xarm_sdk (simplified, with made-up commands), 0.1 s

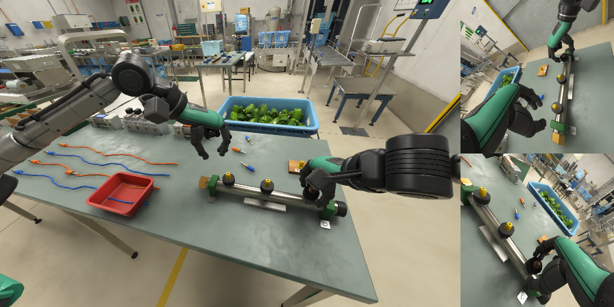R 453 -103 86, 0 -1 -100, 94 35 0, 44, tips 15 17 124, 24 76 125, 6 76 125, -10 40 66, -22 39 59. L 457 154 173, 0 0 -100, -63 77 0, 26, tips 15 -27 125, 24 -67 125, 7 -68 125, -10 -40 66, -21 -39 60. Base. Head 15 29. Camera 182 23 425, 72 23 -65, 25 -97 -6
right.set_servo_cartesian([453.4, -102.7, 85.6, -179.7, 0.7, 110.3])
right.set_gripper_position(389)
right.move_thumb(15.0, 17.1, 124.2)
right.move_index(23.6, 75.9, 125.5)
right.move_middle(6.5, 76.3, 125.3)
right.move_ring(-9.8, 40.2, 65.8)
right.move_little(-21.7, 38.9, 59.1)
left.set_servo_cartesian([457.0, 153.6, 173.1, 179.9, 0.0, -140.7])
left.set_gripper_position(227)
left.move_thumb(14.7, -26.6, 124.7)
left.move_index(23.5, -66.9, 125.4)
left.move_middle(6.7, -67.6, 125.0)
left.move_ring(-9.9, -40.1, 66.0)
left.move_little(-21.3, -39.3, 59.8)
base.move(0.0, 0.0, 0.0)
head.move(14.9, 28.9)

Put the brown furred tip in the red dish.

right.set_servo_cartesian([454.5, -101.5, 87.2, -180.7, 0.6, 81.3])
right.set_gripper_position(388)
right.move_thumb(15.1, 17.1, 124.2)
right.move_index(22.9, 76.2, 125.5)
right.move_middle(6.5, 76.3, 125.2)
right.move_ring(-9.8, 40.2, 65.9)
right.move_little(-21.1, 38.9, 58.4)
left.set_servo_cartesian([456.8, 154.3, 173.2, 179.9, 0.0, -140.7])
left.set_gripper_position(228)
left.move_thumb(14.8, -26.6, 124.7)
left.move_index(23.3, -67.0, 125.3)
left.move_middle(6.8, -67.8, 125.1)
left.move_ring(-9.9, -40.1, 65.3)
left.move_little(-21.1, -39.3, 59.9)
base.move(0.0, 0.1, 0.0)
head.move(14.9, 28.8)
